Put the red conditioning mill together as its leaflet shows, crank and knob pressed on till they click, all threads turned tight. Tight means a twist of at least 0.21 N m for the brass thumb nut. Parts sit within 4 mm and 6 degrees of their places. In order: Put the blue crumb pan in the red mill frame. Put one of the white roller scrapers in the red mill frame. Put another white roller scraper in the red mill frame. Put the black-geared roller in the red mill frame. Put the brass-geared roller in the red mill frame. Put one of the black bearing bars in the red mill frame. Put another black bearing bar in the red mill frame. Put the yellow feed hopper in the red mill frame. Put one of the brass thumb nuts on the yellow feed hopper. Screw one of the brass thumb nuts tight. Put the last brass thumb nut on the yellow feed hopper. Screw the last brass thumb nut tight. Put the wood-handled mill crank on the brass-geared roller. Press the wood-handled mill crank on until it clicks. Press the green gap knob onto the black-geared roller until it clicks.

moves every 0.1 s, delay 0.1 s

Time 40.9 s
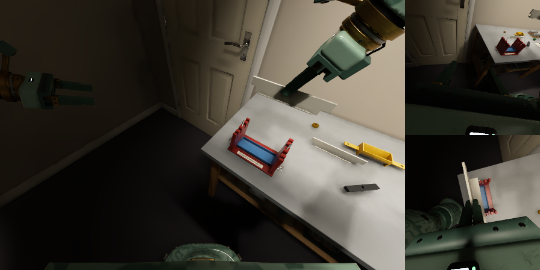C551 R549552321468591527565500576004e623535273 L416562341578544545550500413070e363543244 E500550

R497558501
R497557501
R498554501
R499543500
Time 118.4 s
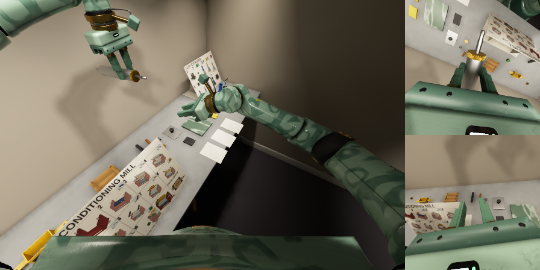C551 R478588354417547530534500594031e584574298 L437558363501600499466499406035e405518298 E500550

L500498499501500501500 B494501518
B492502526
B489503534
B487503541
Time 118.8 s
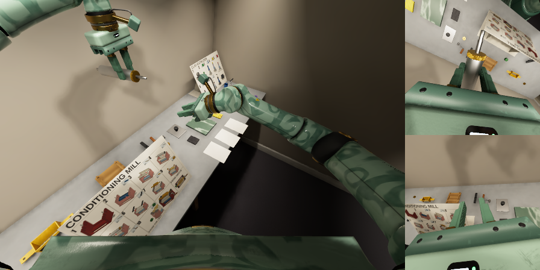C551 R478588354417547530534500594031e582574298 L437558363500600500466500406035e403518297 E500550

L499498498 B485503547
B483503554
B481503560
B479504566
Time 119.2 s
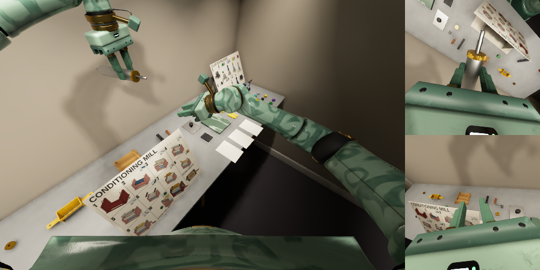C551 R478588353417547530534500594031e582574298 L437558363500600500466500406035e403518295 E500550

B478504570
B476504574
B475505578
B474505582
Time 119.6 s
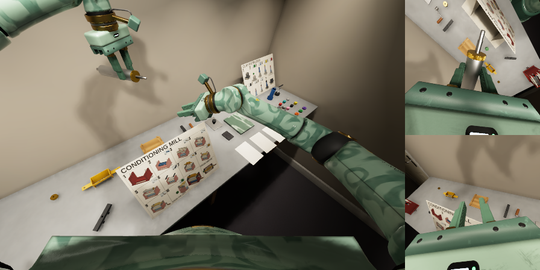C551 R478588353417547530534500594031e581574299 L437558363500600500466500406035e402518294 E500550

B473504584
B473504585
B473505586
B473505586
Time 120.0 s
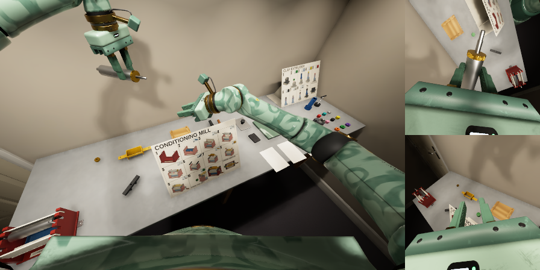C551 R478588354417547530534500594031e581574299 L437558363500600500466500406035e402518294 E500550

B473505586
B473505584
B473505582
B474504579
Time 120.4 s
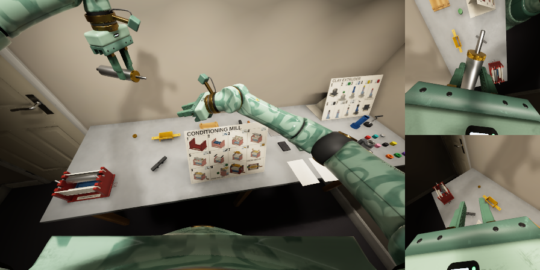C551 R478588353417547530534500594031e582574299 L437558363500600500466500406035e403518294 E500550

B476504576
B478504572
B479504568
B480504562
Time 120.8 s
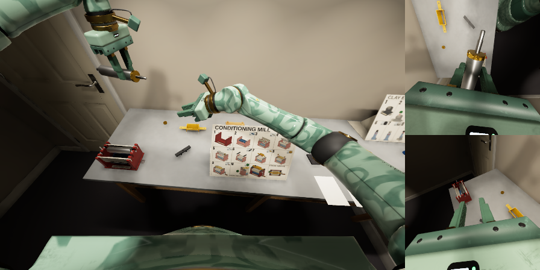C551 R478588354417547530534500594031e582574299 L437558363500600500466500406035e403518295 E500550

B482504557
B484503550
B486502544
B488502537
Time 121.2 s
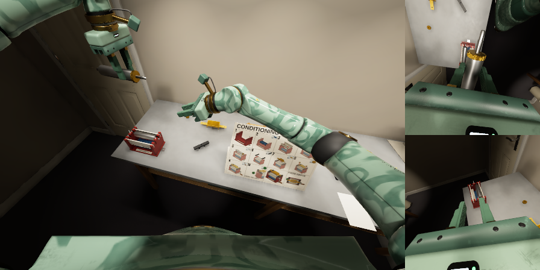C550 R478588354417547530534500594031e583574299 L437558363500600500466500406035e404518297 E500550

B491502529
B493502521
B496501514
hold
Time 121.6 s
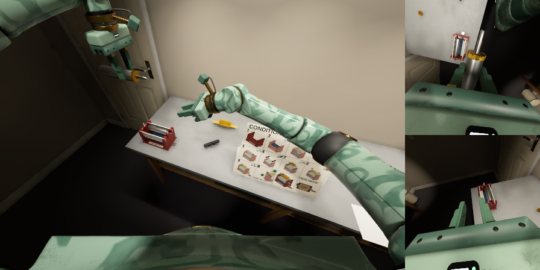C551 R478588354417547530534500594031e584574298 L437558363500600500466500406035e405518299 E500550

hold
hold
hold
hold
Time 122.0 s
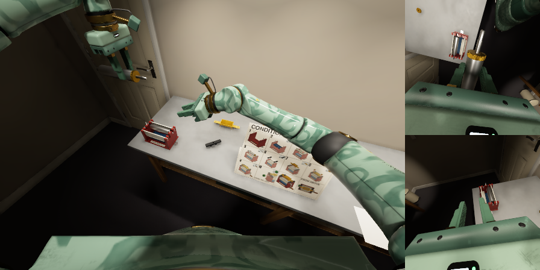C551 R478588353417547530534500594031e584574298 L437558363500600500466500406035e405518299 E500550

hold
R500502499 L501500499
R501506500e500507501 L501505500e500502500
R501511499e501513501 L500510500e500506500
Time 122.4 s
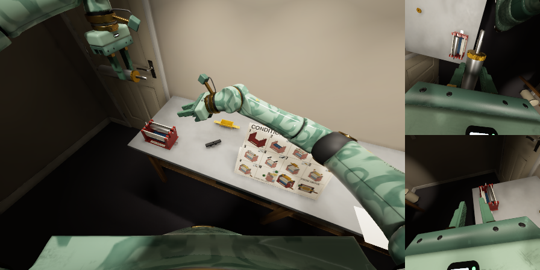C551 R478588353417547530534500594031e584575298 L437559363500600500466500406035e405518299 E500550

R500516499e501518502 L500515499e499512500
R500520500e501521502 L500518499e498515500
R500524500e501524502 L500523499e498519501
R500527499e501526501 L500526500e497521501
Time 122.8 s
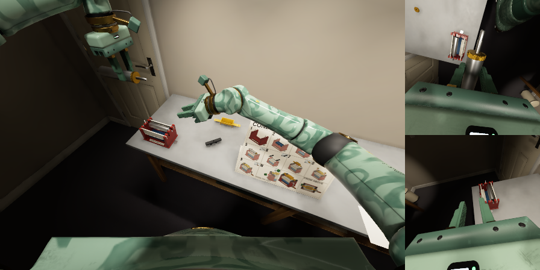C551 R478589352417547530534500594031e584576297 L437559361500600500466500406035e404517298 E500550

R500525499e501525502 L501523500e498520502
R500523499e501524502 L501521499e498520502
R501520499e501522503 L500518499e498518501
R500520499e501522503 L500519499e498518501
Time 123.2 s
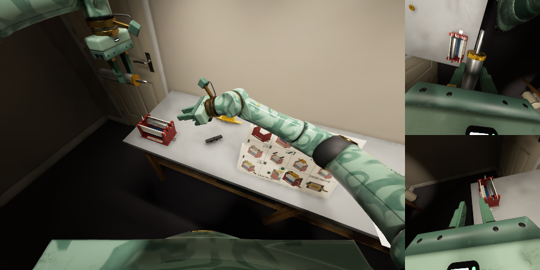C551 R478590350417547530534500594031e585577296 L437561360500600500466500406035e402517296 E500550

R500521499e501523503 L500520499e497519502
R500520499e501523503 L500519499e498519502
R500520500e501523503 L500519499499500500500e498519502
R500520500e501523503 L501518499e498519502
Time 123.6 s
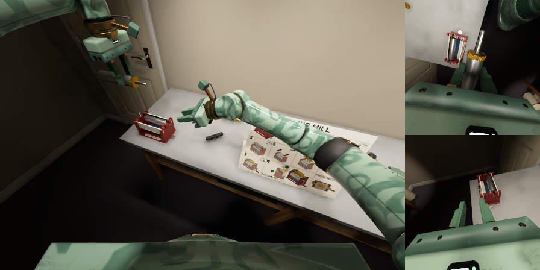C551 R478590348417547530534500594031e585578295 L437561357500600500466500406035e401516295 E500550

R500519499499500500500e501523504 L500518499e497518502
R500520499e501523504 L500519499e496519502
R500522499e502524503 L500520499e496520502
R500520499e502524503 L500518500e496519502
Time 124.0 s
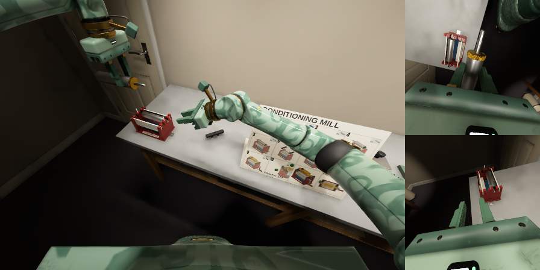C551 R478590345417547530534501594031e586579293 L437561354500600499466499406035e399516293 E500550

R501519499e502523504 L501518500e496519502
R501520499e502524504 L501519499e496519502
R500522499e502525504 L501520499e495520502
R500521500e501525504 L500520499e495520503
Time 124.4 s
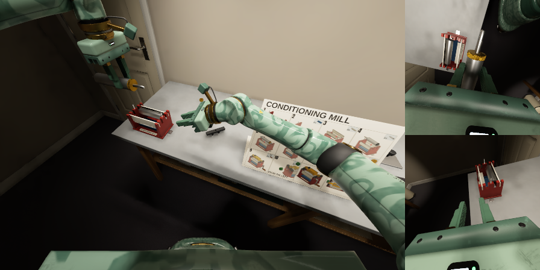C551 R478590342417547530534501594031e586580292 L437560351500600499465499406035e398515291 E500550

R500520500e501524504 L500518499e495519502
R500519499e502524504 L500517499e496518502
R500519498501500500500e502525504 L500518498e495519503
R500518499e501525505 L500517499e495519502
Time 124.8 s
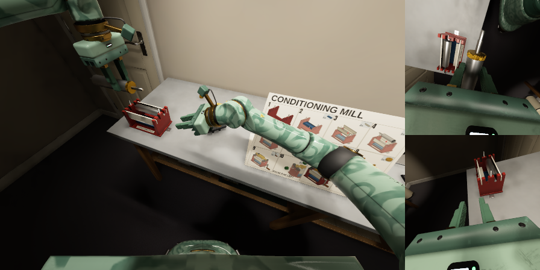C551 R478590338417547530534501594031e587581290 L437560348500600499466499406035e395515288 E500550

R500514499e501523506 L500513499e496517502
R500509499e501518505 L500508499e497511501
Re500510503 L501503498501500501500
L501498498
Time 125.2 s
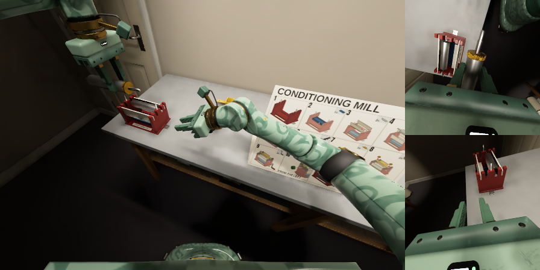C551 R478587334417547530534500594031e587580288 L437558344500600499466499406035e394512285 E500550

hold
L500499499
hold
hold
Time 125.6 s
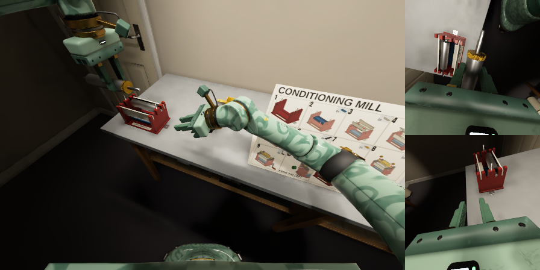C551 R478587334417547530534500594031e587580288 L437557343500600500466500406035e394512285 E500550

R498501502 L500502502
R495501507 L500506506
R489503516500501500500 L500514512500501500500
R484504523 L500520518
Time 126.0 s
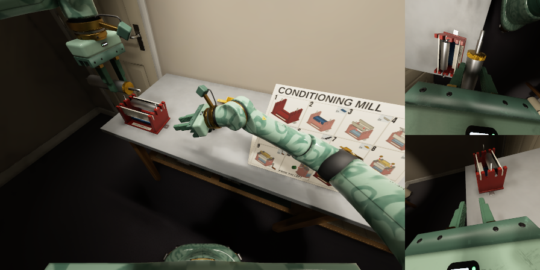C551 R477587337417547530534500594031e584580290 L437560346500600499466499406035e395514287 E500550

R480505529501502500500 L500526523501501501500
R478504532 L500529526501501501500
R479505530500502500500 L500530527
R482504526 L500530527501501501500
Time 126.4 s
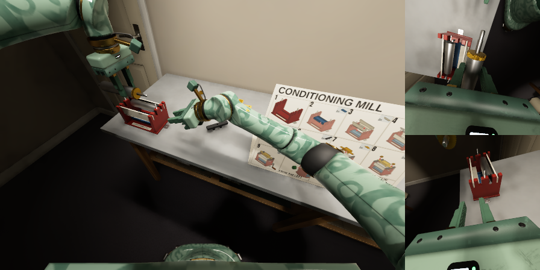C551 R468589349418547532536500593031e572578294 L437572356500600499464499407035e402520294 E500550

R487503519 L500527524
R492501512501501500500 L501523521502501501500
R497500505 L500515515
L500508509
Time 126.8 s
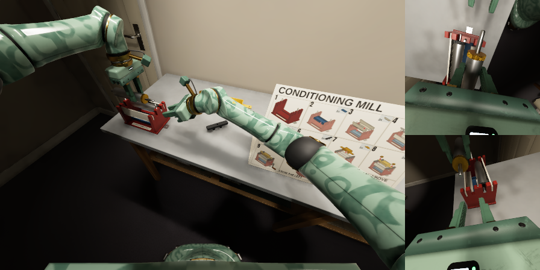C551 R463591357418547533537500593031e566576296 L437583365500600500463500407035e409527299 E500550

L500502504
hold
hold
L500498499500500500500
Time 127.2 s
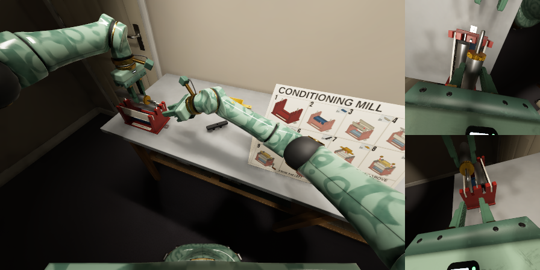C551 R463591357418547533537500593031e566576296 L437585367500600500463500407035e410528299 E500550

hold
hold
hold
L501499498
L501502498
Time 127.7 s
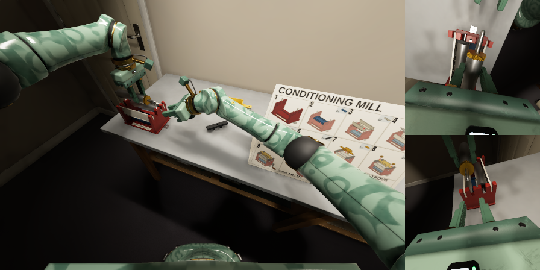C551 R463591357418547533537500593031e566576296 L437585367500600500463500407035e410528299 E500550

L501506498
L501509498499500500500
L502511498
L502512498
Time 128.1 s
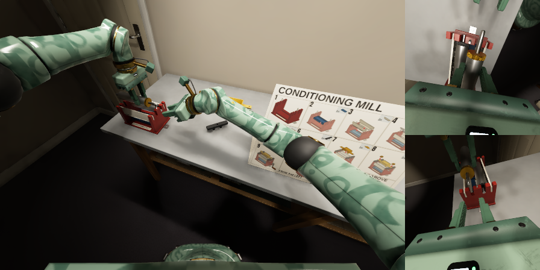C551 R463591357418547533537500593031e566576296 L438589367501600499462499407035e410530300 E500550

L502512498
R499498500500500499495 L501510498
R496498501499500498500 L501508498
R494497501498500496500 L501506498
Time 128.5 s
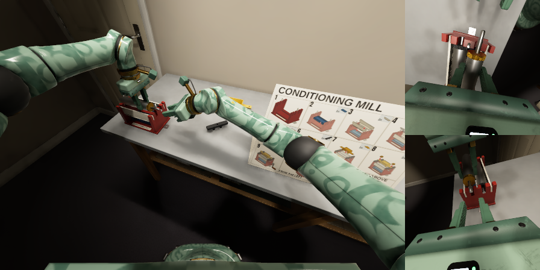C551 R462591357419548533537500593026e564575297 L438595366501600499462499407035e410533300 E500550

R491496503498500494500 L501504499500501499500
R489496504497500493500 L500503500499501498500
R487497504497501492500 L500501499498500496500
R487499504497501493500 L500499499498499496500
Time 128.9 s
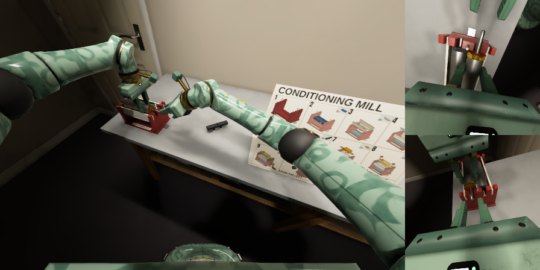C551 R458590359423556531537500593026e557569300 L439597366503600498462499408035e410535300 E500550

R488501504498500495500 L500498499498500495500
R490504503 L500498499498500495500
R491505502 L500498499498500495500
R493505502 L500498499499500496500
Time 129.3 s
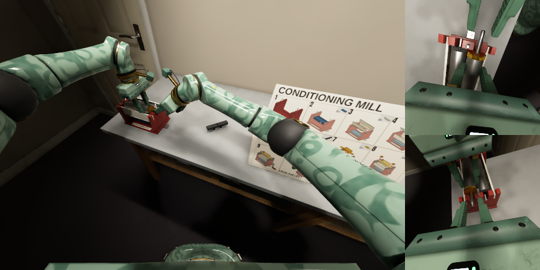C551 R453591361427561530538500593026e550565300 L439598366512599494462499408035e410536300 E500550

R495504501 L500498499499500497500
R497502501
L500498500500499499500
hold
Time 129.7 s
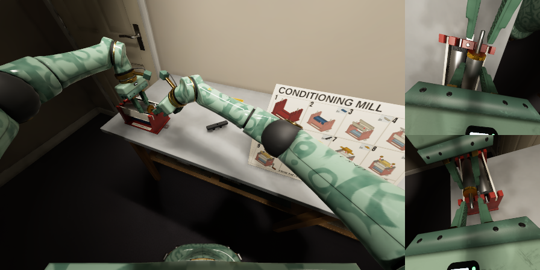C551 R451593362427561530538500593026e548566300 L438598366515599493462499408035e410537300 E500550

L500498499500500500500
R500500499500500500475
hold
R500499499
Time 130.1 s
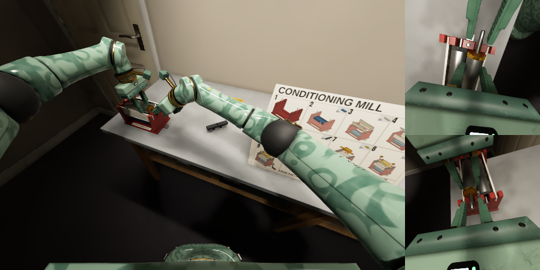C551 R451593362427561529538500593010e548566300 L438598366516598493462499407035e410537300 E500550

hold
hold
hold
L500499499500500499510
L500499499500500499508
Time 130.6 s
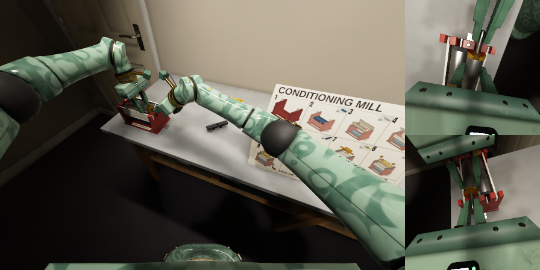C551 R451593362427561529537500593009e548565300 L439598366516598493462499407036e410537300 E500550

hold
hold
L500498499
R500500499 L500495499
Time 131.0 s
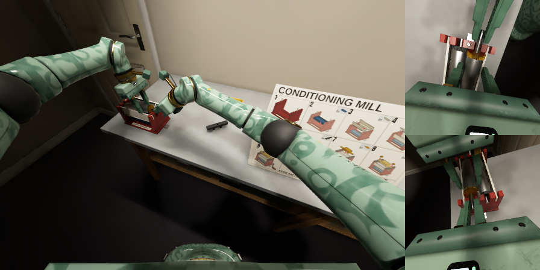C551 R451593362427561529538500593009e548566300 L438597366517598493462499407043e410537300 E500550

R500502499501500502500 L499489499
R501504499502500503500 L498483500
R501505499502500504500 L498479500
R501506499502500505500 L499477500
